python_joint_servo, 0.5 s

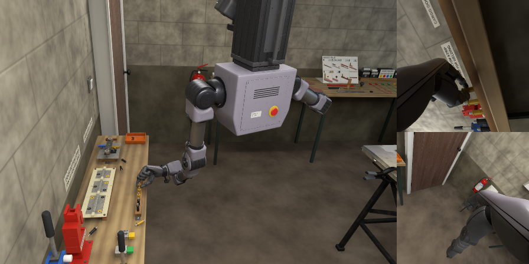R joints 2 62 133 47 -81 37, 454 -396 1216, 0 0 -100, 100 0 0, 96, tips 15 -12 123, 26 105 124, 5 106 125, -16 106 122, -40 102 103. L joints 5 -3 39 -90 -98 66, 288 405 897, -64 75 -17, -70 -66 -29, 1, tips 15 -34 124, 21 -57 126, 5 -44 67, -12 -42 59, -27 -39 54. Torso joints 792. Base. Camera -965 788 1892, 77 -43 -46, -46 -88 5
right.servo_j([0.027, 1.080, 2.317, 0.816, -1.406, 0.653])
right.gripper.move(0.096)
right.move_thumb(0.015, -0.012, 0.123)
right.move_index(0.026, 0.105, 0.124)
right.move_middle(0.005, 0.106, 0.125)
right.move_ring(-0.016, 0.106, 0.122)
right.move_little(-0.040, 0.102, 0.103)
left.servo_j([0.079, -0.061, 0.689, -1.568, -1.707, 1.144])
left.gripper.move(0.001)
left.move_thumb(0.015, -0.034, 0.124)
left.move_index(0.021, -0.057, 0.126)
left.move_middle(0.005, -0.044, 0.067)
left.move_ring(-0.012, -0.042, 0.059)
left.move_little(-0.027, -0.039, 0.054)
torso.move(0.792)
base.move(0.000, 0.000, 0.000)

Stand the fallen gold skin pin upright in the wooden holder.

left.servo_j([0.084, -0.062, 0.678, -1.568, -1.707, 1.150])
left.gripper.move(0.003)
left.move_thumb(0.016, -0.033, 0.124)
left.move_index(0.021, -0.059, 0.126)
left.move_middle(0.005, -0.045, 0.067)
left.move_little(-0.028, -0.039, 0.054)
